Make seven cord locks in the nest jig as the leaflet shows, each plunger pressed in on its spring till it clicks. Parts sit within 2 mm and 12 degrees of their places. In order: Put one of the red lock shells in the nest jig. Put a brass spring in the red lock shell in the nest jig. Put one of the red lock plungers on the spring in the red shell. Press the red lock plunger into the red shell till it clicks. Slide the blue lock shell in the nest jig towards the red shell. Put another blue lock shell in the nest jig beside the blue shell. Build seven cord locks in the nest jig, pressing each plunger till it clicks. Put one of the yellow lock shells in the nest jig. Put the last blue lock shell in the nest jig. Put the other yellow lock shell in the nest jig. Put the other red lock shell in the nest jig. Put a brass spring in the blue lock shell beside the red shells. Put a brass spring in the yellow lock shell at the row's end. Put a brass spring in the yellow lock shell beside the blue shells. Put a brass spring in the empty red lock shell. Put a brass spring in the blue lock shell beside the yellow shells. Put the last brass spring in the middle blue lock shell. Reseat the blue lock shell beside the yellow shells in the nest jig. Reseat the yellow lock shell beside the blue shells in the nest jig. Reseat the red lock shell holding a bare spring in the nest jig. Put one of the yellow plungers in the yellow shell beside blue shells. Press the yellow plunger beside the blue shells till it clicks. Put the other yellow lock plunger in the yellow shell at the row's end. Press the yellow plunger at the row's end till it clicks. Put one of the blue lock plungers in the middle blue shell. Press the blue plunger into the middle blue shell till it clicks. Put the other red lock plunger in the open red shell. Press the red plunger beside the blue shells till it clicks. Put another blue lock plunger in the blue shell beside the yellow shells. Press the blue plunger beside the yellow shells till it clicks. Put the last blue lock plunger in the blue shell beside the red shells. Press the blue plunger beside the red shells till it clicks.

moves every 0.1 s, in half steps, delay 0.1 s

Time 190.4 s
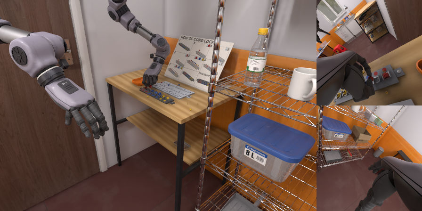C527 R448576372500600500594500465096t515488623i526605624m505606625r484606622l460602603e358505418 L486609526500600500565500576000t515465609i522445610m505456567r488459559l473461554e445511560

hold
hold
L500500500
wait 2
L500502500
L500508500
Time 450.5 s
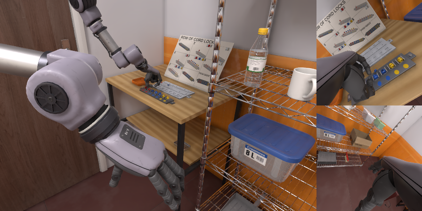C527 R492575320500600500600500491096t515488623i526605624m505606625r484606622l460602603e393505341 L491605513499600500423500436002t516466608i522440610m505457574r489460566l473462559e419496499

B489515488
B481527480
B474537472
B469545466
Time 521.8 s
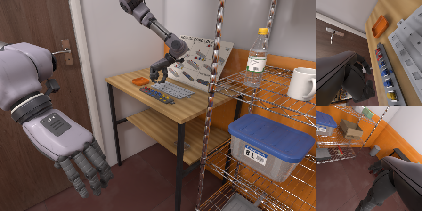C527 R460576329500600500594500465096t515488623i526605624m505606625r484606622l460602603e370505375 L496598509483590460585493448005t515468608i522439610m505456574r489460566l473462559e465499528

L482484464518538469500
L486488469518534471500
L487490473517530473500
L486492477516526479500
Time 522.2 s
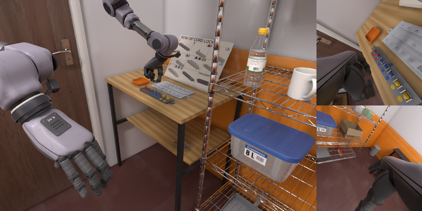C527 R460576329500600500594500465096t515488623i526605624m505606625r484606622l460602603e370505376 L493594502496597475565484426005t515468608i522439610m505456574r489460566l473462559e446503520

L489496482513520484500
L492498488508514487500
L495500495505508493500
L496500497503504496500
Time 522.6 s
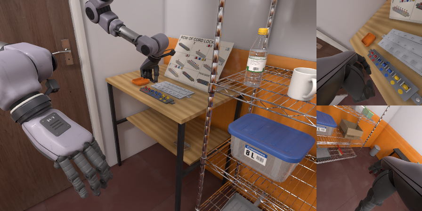C527 R460575329500600500594500465096t515488623i526605624m505606625r484606622l460602603e370505376 L492593499505598484551483416005t515468608i522439610m505456574r489460566l473462559e431508506

hold
hold
hold
hold
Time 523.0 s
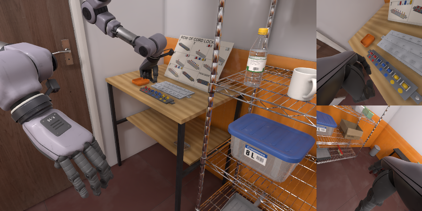C527 R460576329500600500594500465096t515488623i526605624m505606625r484606622l460602603e370505376 L491593498507599485549483414005t515468608i522439610m505456574r489460566l473462559e429508504

L504506509501494504500
L508512520503486507500
L516518534504478511500
L519522540503472515500
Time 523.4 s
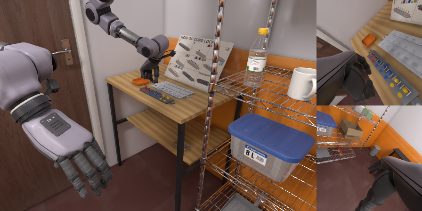C527 R460576329500600500594500465096t515488623i526605624m505606625r484606622l460602603e370505375 L492595501505599486555486418005t515468608i522439610m505456574r489460566l473462559e432509506

L524528545505468517500
L524532547505468517500
L520538543505470517500
L519540542503472515500
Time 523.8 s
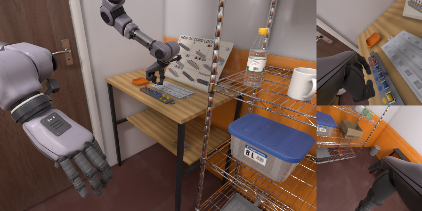C527 R460575329500600500594500465096t515488623i526605624m505606625r484606622l460602603e370505375 L496601510496599490573496432005t515468608i522439610m505456574r489460566l473462559e446511513

L515538529502478511500
L508534520503486507500
L502524509501494504500
L502512502
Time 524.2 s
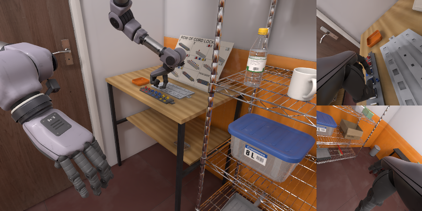C527 R460576329500600500594500465096t515488623i526605624m505606625r484606622l460602603e370505376 L499609516490599490582503443005t515468608i522439610m505456574r489460566l473462559e456516511

hold
L500502500
hold
hold
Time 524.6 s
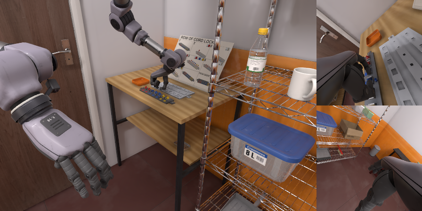C527 R460576329500600500594500465096t515488623i526605624m505606625r484606622l460602603e370505376 L499610516490599490582503443005t515468608i522439610m505456574r489460566l473462559e457518510

L500508502500504500500
L500516502500506500500
L500520502
L500520500
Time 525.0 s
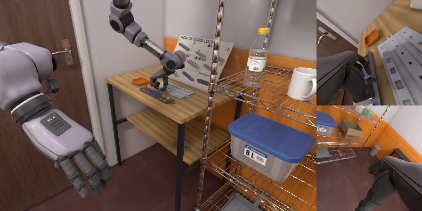C527 R460576329500600500594500465096t515488623i526605624m505606625r484606622l460602603e370505376 L499612516489599490580503440005t515468608i522439610m505456574r489460566l473462559e457519509

L500516502
L500514500
L500510500
L500506500
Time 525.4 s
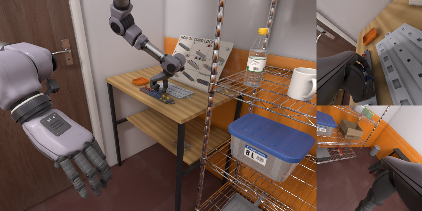C527 R460576329500600500594500465096t515488623i526605624m505606625r484606622l460602603e370505376 L499615517489599491580503440005t515468608i522439610m505456574r489460566l473462559e457521506

L500502500
hold
Lt501499500i500502500
Lt500496500i499505500
Li499505500
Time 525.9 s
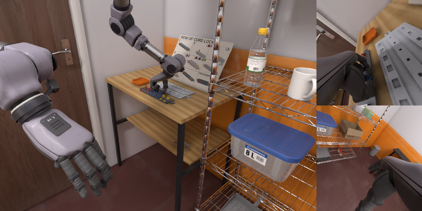C527 R460576329500600500594500465096t515488623i526605624m505606625r484606622l460602603e370505375 L499616517490599491580503440005t515468608i522440610m505456574r489460566l473462559e458522505

Lt500496500i499506500
Lt500499500
Lt501499499i500503498m500500499r500500499
Lt501498498i500503497m500500497r500500497l500500497
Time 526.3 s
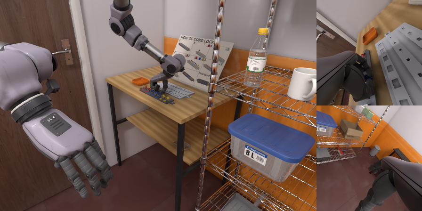C527 R460576329500600500594500465096t515488623i526605624m505606625r484606622l460602603e370505375 L499615517489599491580503440000t515465609i522444611m505456574r489460566l473462559e458521505

Lt501495498i500504497
Lm500500497r500500497
Lm500500497r500500497l500500498
hold
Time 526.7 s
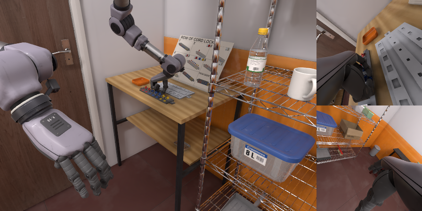C527 R460576329500600500594500465096t515488623i526605624m505606625r484606622l460602603e370505375 L499616517490599491580503440000t515466609i522445610m505456571r489460563l473462557e458522505

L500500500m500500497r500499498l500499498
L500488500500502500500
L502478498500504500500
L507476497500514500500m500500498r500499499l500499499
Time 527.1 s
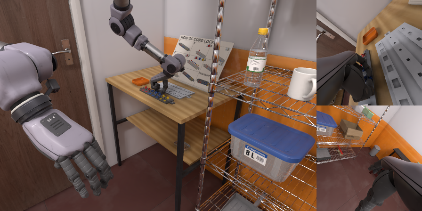C527 R460575329500600500594500465096t515488623i526605624m505606625r484606622l460602603e370505375 L499614516490599491580503440000t515465609i522445610m505456568r489459560l473461554e457520507

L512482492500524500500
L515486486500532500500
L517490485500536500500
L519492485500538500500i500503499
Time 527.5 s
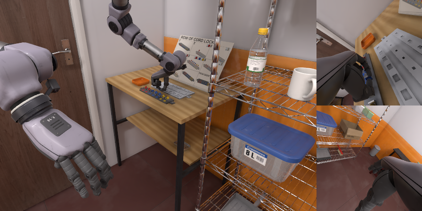C527 R460576329500600500594500465096t515488623i526605624m505606625r484606622l460602603e370505376 L501611515488599492570503429000t515464608i521446609m505456566r488458559l472461554e455521505

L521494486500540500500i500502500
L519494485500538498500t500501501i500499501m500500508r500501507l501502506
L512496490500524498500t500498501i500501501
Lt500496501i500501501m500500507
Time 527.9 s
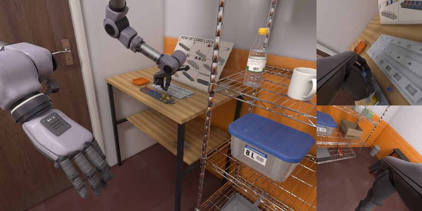C527 R460576329500600500594500465096t515488623i526605624m505606625r484606622l460602603e370505376 L505609512487599496548502412000t516461607i521449608m505457567r488459560l473461555e452523500

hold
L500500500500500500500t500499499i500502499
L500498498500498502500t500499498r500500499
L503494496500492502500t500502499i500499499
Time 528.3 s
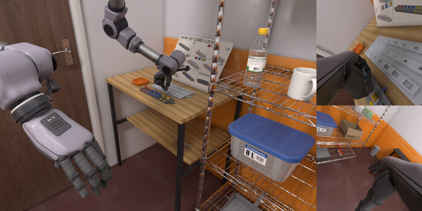C527 R460576329500600500594500465096t515488623i526605624m505606625r484606622l460602603e370505376 L505609512487599496544503410000t515459609i521449610m505457574r489459566l473463559e451524499

L509492496497484504500t500505500i500493500r500501500
L513494494497478506500t500507501i501491501
L516498491497472507500t500506500i501492500
L517502487497468507500
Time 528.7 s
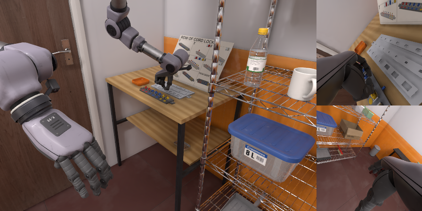C527 R460576329500600500594500465096t515488623i526605624m505606625r484606622l460602603e370505375 L507608511485599494553503415000t515464608i522444609m505457574r489460566l473463559e455524500

L516504489496468509500
L514508490494470509500
L514510490495472507500
L509514494497480506500
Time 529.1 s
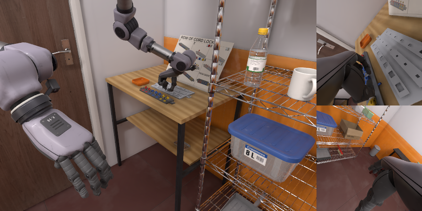C527 R460576329500600500594500465096t515488623i526605624m505606625r484606622l460602603e370505376 L510608508481597487570504429004t515468608i522439609m505457574r489460566l473463559e464526500

L507514495499486504500
L503512496
L500506498
hold
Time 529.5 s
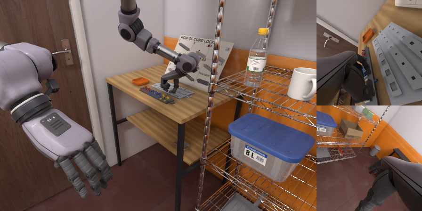C527 R460575329500600500594500465096t515488623i526605624m505606625r484606622l460602603e370505376 L511611507480597484578505437005t515468608i522439609m505457574r489460566l473463559e469527499

L500502500
hold
hold
L500508500498500500500
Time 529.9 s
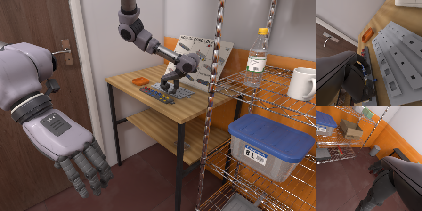C527 R460576329500600500594500465096t515488623i526605624m505606625r484606622l460602603e370505376 L511612507480597484578505437005t515468608i522439609m505457574r489460566l473463559e469527499

L498516502
L498520500
L498520500
L500518500
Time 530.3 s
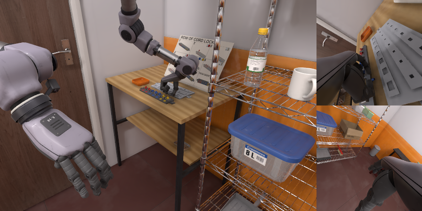C527 R460576329500600500594500465096t515488623i526605624m505606625r484606622l460602603e370505375 L511615507480597483578505437005t515468608i522439609m505457574r489460566l473463559e469528497

L500514500
L500510500
L500506500
hold
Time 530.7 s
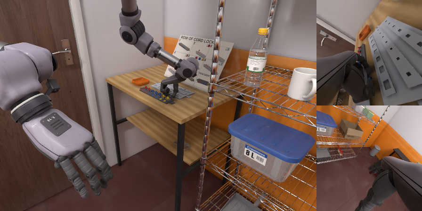C527 R460576329500600500594500465096t515488623i526605624m505606625r484606622l460602603e370505376 L511618507480597483578505437005t515468608i522439609m505457574r489460566l473463559e470529495

hold
Lt500498500i500501500
Lt500494500i499504500
hold
Li499504500
Lt500498500i499504500
